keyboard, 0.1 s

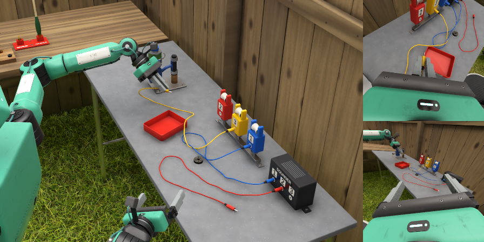R -56 943 996, 34 7 94, 88 -37 -29, 110. L -69 1023 1687, 66 66 -37, -50 0 -87, 10. Base. Camera 1153, 0 57 82, 100 0 0

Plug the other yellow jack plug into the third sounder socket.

L> d21 r1 s12 q3 x10
